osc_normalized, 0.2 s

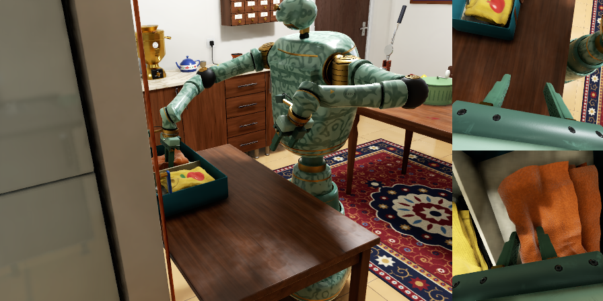R 613 -188 845, 14 1 -99, -1 -100 -1, 32. L 390 311 1039, 7 -50 -86, -100 0 -8, 60. Base. Camera 1087 1278 1520, -42 -82 -38, -88 47 -5

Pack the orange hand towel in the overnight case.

[0.000, 0.017, 0.072, 0.000, 0.000, 0.000, 0.42, 0.000, 0.000, 0.000, 0.000, 0.000, 0.000, -0.09, 0.000, 0.000, 0.000]
